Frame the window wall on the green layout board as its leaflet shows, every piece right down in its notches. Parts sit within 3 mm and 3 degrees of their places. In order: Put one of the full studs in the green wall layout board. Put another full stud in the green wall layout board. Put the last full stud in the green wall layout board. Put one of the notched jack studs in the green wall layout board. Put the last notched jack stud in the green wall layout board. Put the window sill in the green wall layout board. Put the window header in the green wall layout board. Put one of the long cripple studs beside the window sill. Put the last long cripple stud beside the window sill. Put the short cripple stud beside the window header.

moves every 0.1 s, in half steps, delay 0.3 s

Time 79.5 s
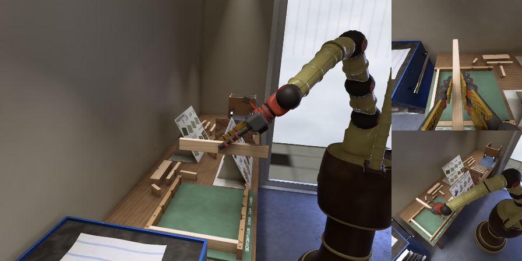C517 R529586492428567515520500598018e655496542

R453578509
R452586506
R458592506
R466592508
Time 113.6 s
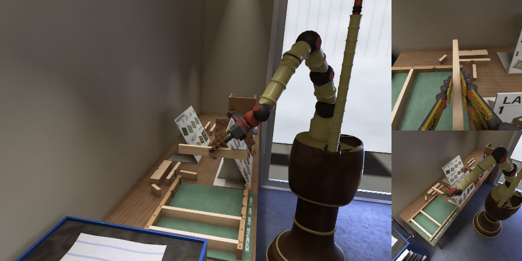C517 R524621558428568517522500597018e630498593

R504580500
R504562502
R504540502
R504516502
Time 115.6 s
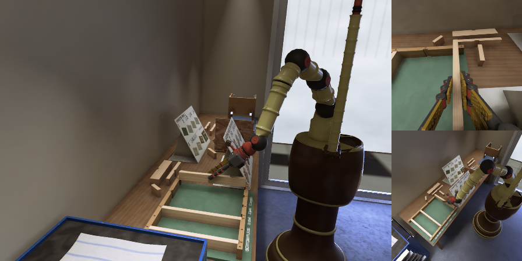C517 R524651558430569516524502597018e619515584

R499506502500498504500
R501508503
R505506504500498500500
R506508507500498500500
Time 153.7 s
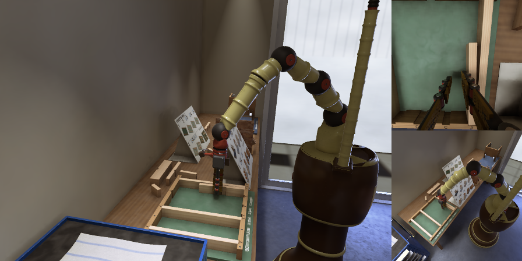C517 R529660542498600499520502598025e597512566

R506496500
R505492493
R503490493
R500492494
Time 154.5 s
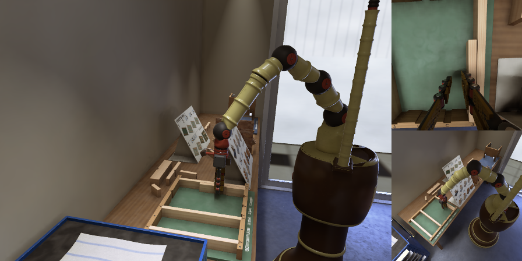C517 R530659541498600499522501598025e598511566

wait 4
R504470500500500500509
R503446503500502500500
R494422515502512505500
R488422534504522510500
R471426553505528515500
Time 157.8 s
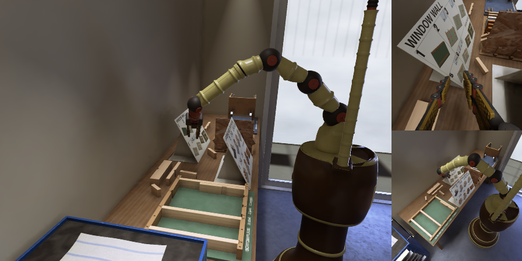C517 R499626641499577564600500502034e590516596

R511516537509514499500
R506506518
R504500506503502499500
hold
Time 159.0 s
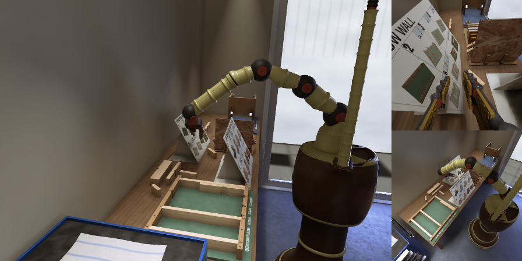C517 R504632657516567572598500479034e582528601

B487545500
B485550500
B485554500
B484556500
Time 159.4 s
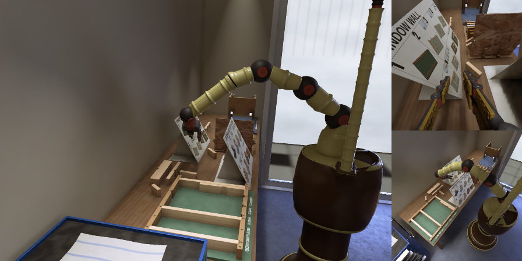C517 R501632643516567572598500479034e580528588

B484557501
B483556501
B484554500
B485551500
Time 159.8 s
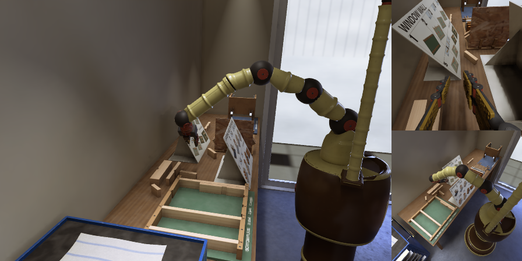C517 R497632620516567572598500479034e575528567

B487546500
B488540500
B490534500
B493527500
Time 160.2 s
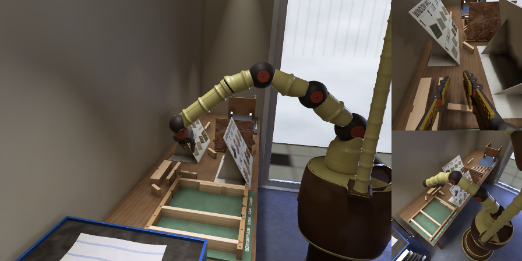C517 R492632598516567572598500479034e571528545

B495518500
B497509500
hold
hold
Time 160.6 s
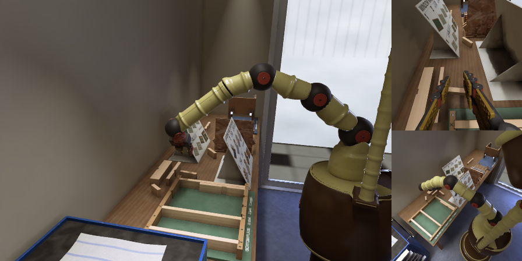C517 R489632585516567572598500479034e568528530

hold
hold
R470498505
R439502516
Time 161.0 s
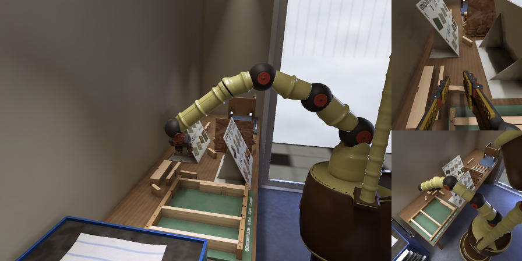C517 R489632585516567572598500479034e567528528

R419518522502502501500
R424530520
R451536514
R479530509
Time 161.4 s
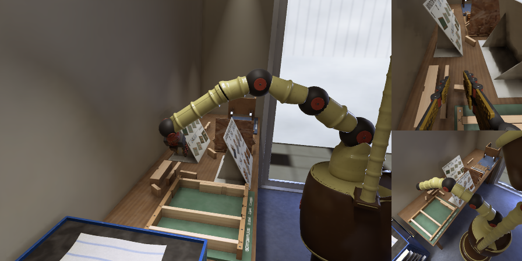C517 R481633586516567572598499479034e564534529

R498516504
hold
hold
hold
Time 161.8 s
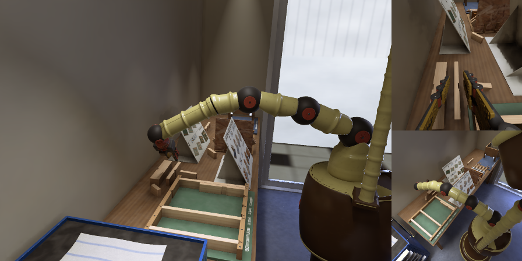C517 R471640588517567573598499478034e557551530

hold
hold
R509508525
R514520549
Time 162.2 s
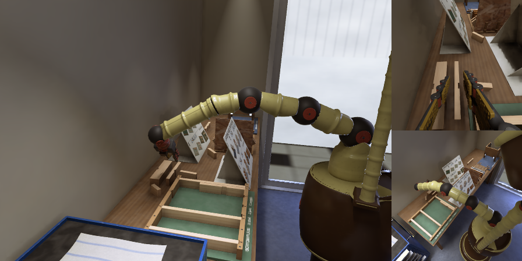C517 R471640588516567573598500478034e557551530

R519536564498502499500
R516540561
R514548549
R509548534
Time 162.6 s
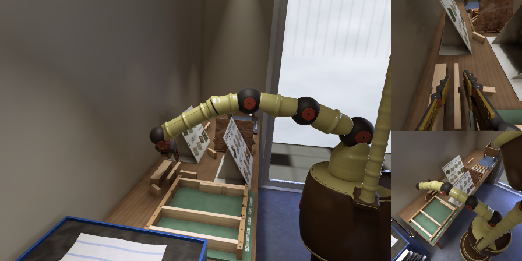C517 R473644594516567573598500478034e557552533

R508550518
R505546509499500502500
R506544502
R504538500
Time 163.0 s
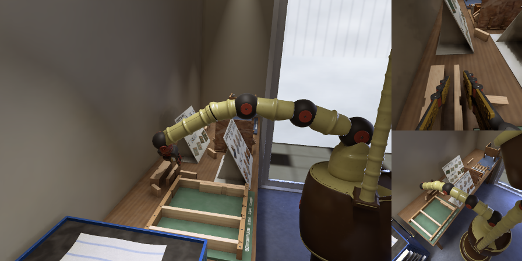C517 R474654603517567572597499477034e557560538

R504528500
R503516499
R504506500
hold
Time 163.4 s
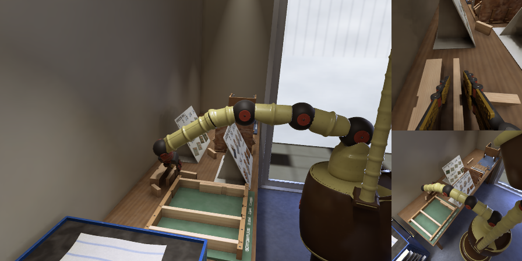C517 R474664604517568572597500477034e555568539

hold
R504496502500500500474
hold
R504496500
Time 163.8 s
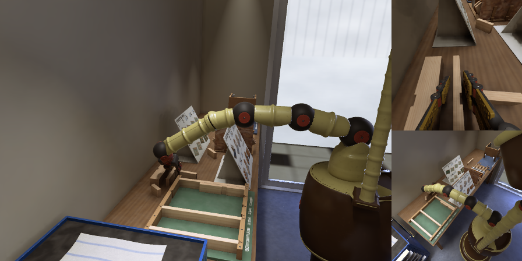C517 R474665604517568572597500477034e555569539

hold
hold
hold
hold
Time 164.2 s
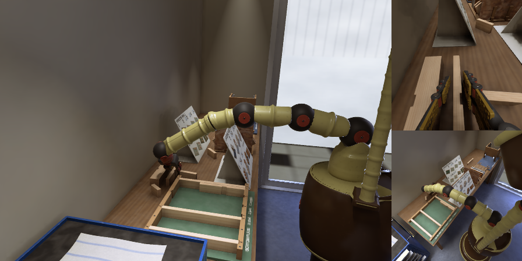C517 R474665604517567572597500477030e555569539

hold
hold
hold
hold
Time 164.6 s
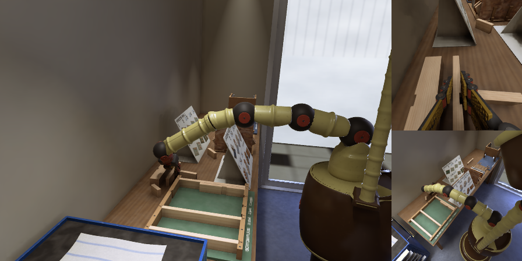C517 R474665604517567572597500477018e555569539

hold
R504472502
R504444500
R502416496499496502500
R502412486500492500500
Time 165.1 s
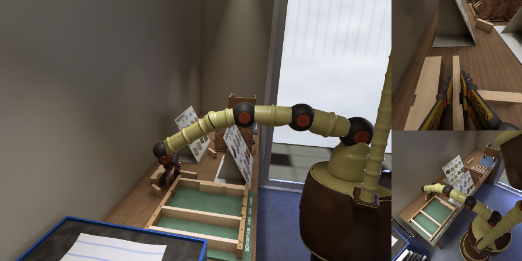C517 R474665604517567572597500477018e555569539

R493420456500480500500
R484436424503470499500
R483452402503464499500
R491466392501464498500
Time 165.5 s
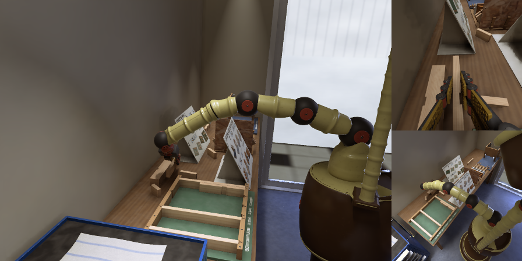C517 R474649600511568573599500484018e558552536

R502474392500464500500
R512478392500464500500
R523484393500462500500
R531486394498464499500
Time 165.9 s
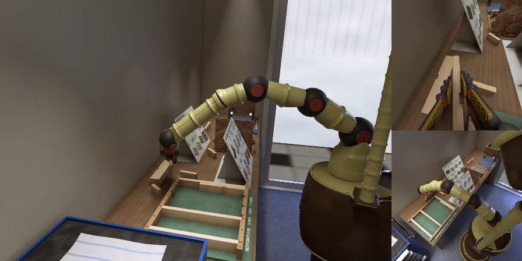C517 R471642582495566575600500507018e562539527

R541490396498464499500
R549490399498464499500
R556494402498464499500
R560496404498464499500
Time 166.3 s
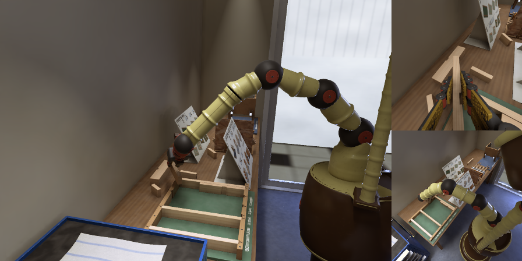C517 R476639560475565572595500532018e570525517

R563500407499464497500
R566500409499464497500
R569500412499464497500
R573502414498464499500e544472473
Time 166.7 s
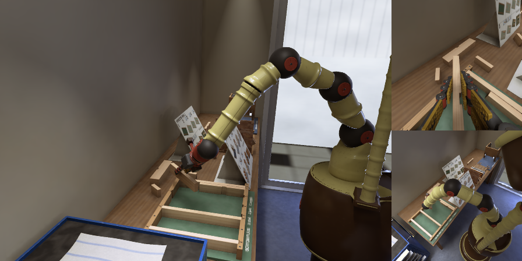C517 R487639540457565563583500556018e582513508

R574506416498464499500e541476476
R575510419499464497500e538480477
R571516423499466497500
R563518431497468497500
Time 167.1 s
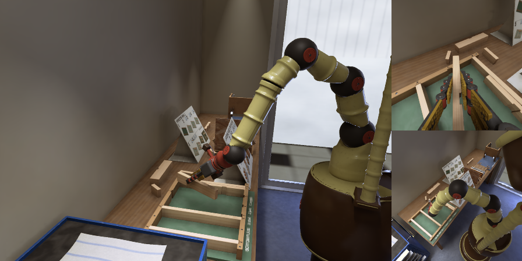C517 R501640522443566550566500575018e593505502

R547522450496474498500
R529520471498482499500
R514512488
hold
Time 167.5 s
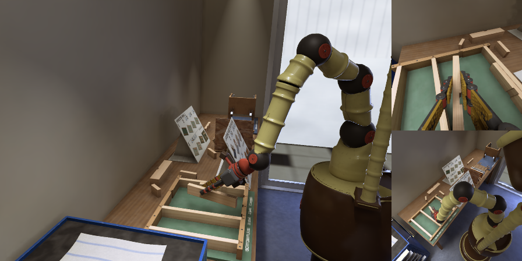C517 R515643507434567535547499589018e601502498

hold
hold
hold
R500510506
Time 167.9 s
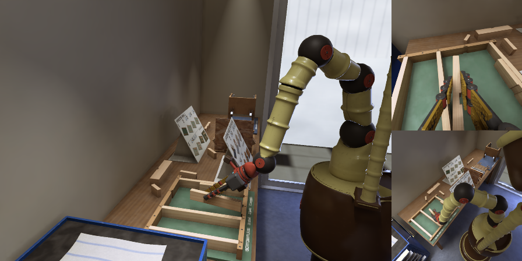C517 R517646504433567531542500591018e602503497

R495522511497500501500
R498532510
R500532504
R503544499
R503554497
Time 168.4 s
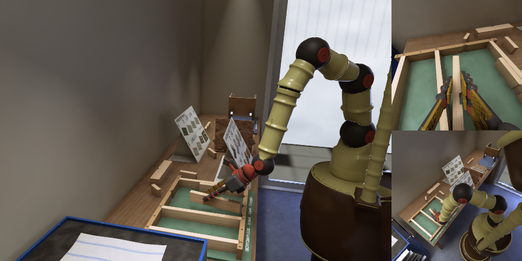C517 R516649506433567531542501591018e600505498

R502542494
R503520493
R508504492
R513498495
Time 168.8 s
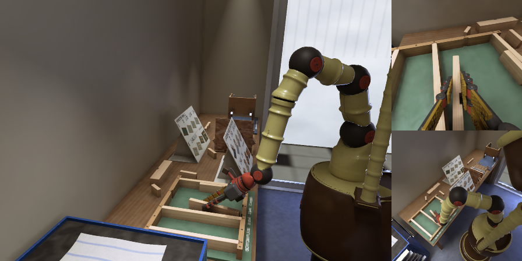C517 R516659506433567531542501591018e595512496

R515498495
R514498497
R509500499
R504500502
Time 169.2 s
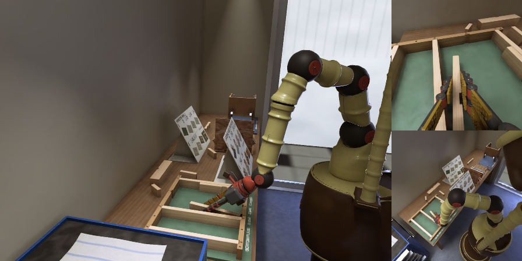C517 R518661504432567530541501591018e594515495

R504502502
hold
hold
R502496501500500500500
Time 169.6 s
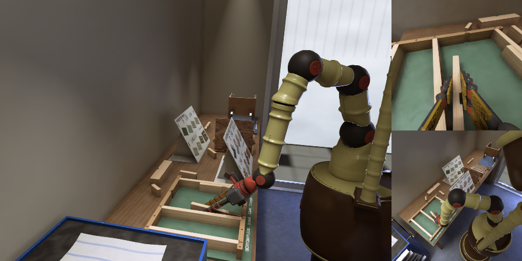C517 R518662504432567530541501591018e594515494

hold
hold
hold
R504496502500500500510
R504496502500500500507
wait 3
R502496501
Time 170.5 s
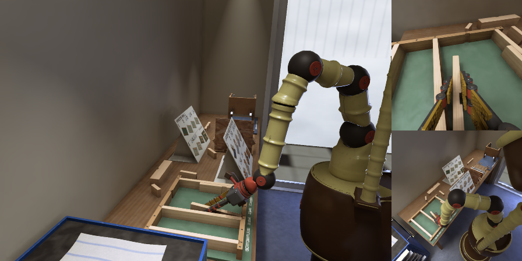C517 R518662504432567530541500591018e594515494

hold
R502484501498502499500
R504468502
R501456503
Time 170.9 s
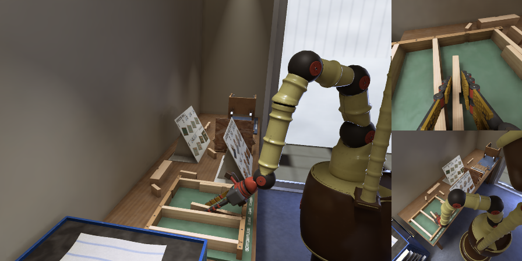C517 R518662504432567530541500591025e594515494

R503456503
R508468516
R516482535
R521498548
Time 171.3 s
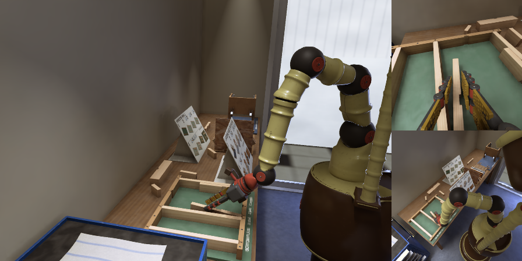C517 R518657504432567530542501591025e597511495

R521504548
R513520531
R506534511
R500530485500492500500
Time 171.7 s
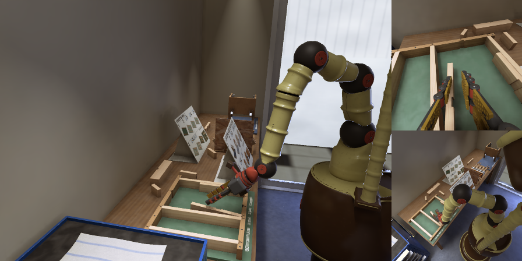C517 R520653510432567530542501591025e600508500

R499512467500482500500
R500496463499476502500
R502494468499476502500
R503498477500482500500
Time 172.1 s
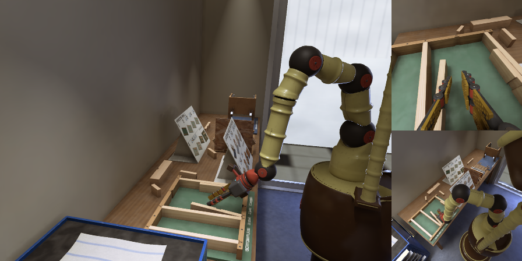C517 R521659513432567529540501592025e597512501

R502498484500488500500
R502496490
R506496496
R507494503500498500500
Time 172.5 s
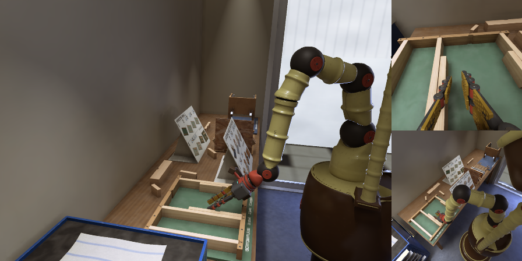C517 R521659506428567519526501597025e598512501

R507492509
R504492510
hold
hold
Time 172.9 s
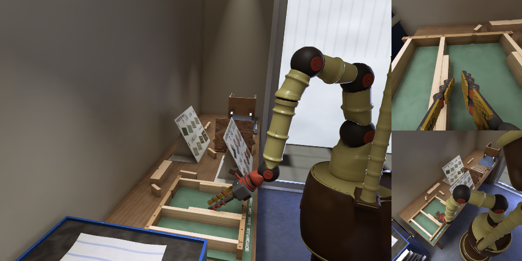C517 R522659505427567517523501597024e599512502

hold
R504472502500500500509
R502444505500502500500
R494418519499510502500
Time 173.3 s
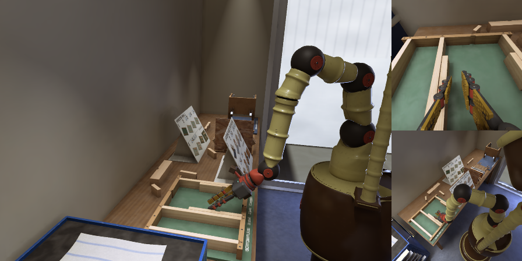C517 R522659506427567516523501597025e599512503

R485410535499518502500
R473416558502526501500
R464428576502530501500
R458442589502530501500
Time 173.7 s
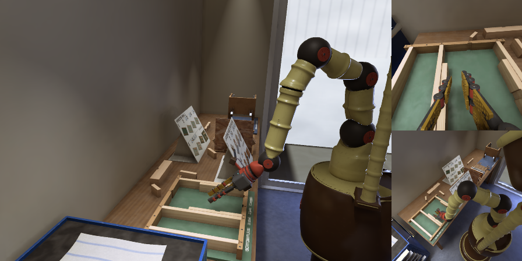C517 R521648509428567519527501596027e604505504

R458448595501530503500
R460452600501530503500
R462456601503530503500
R464460602504532502500
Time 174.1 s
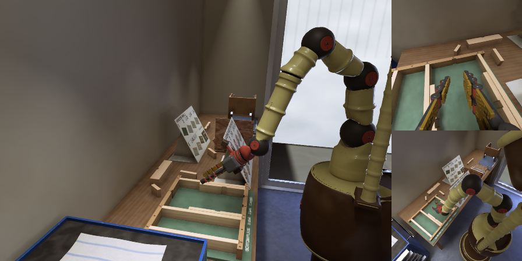C517 R513635524433566533545501590034e608496509

R465464605504532502500
R467466605502530501500
R470468609502530501500
R472470608504530502500
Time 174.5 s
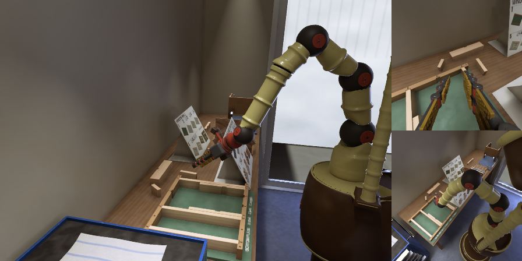C517 R505627544440565546562501578034e606494515

R476472609504530502500
R480472609502530501500
R482472610502530501500
R486474611502530501500
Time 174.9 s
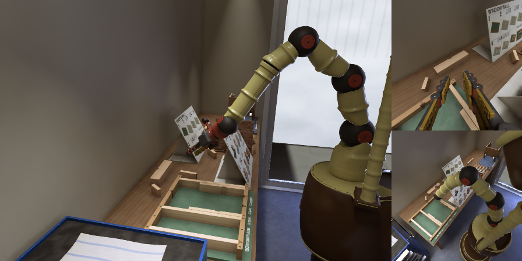C517 R498621565451565558577501564034e600495522

R490476613502530501500
R496478613502530501500
R500480613502530501500
R507480613500530500500
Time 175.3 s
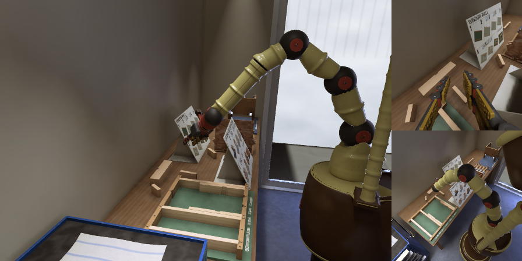C517 R494617587464565567588500547034e595498529

R509480612500530500500
R515484610500530500500
R519486610500530500500
R525486612500530500500
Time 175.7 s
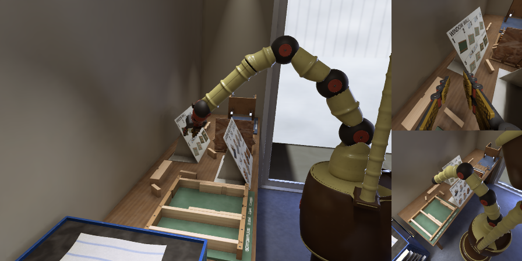C517 R493613610479565573596500528034e590503538

R529488612502528501500
R532492609502528501500
R536498606499528502500
R536502600499528502500
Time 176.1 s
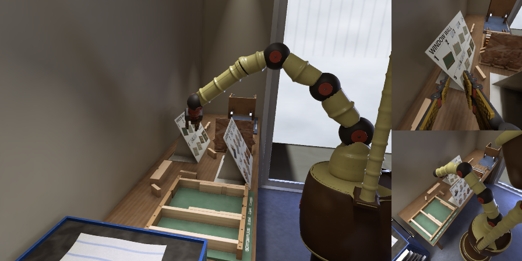C517 R497611635497566575600500504034e584511551

R536508589500526500500
R528514564500520500500
R518516540502512501500
R510510517502506501500
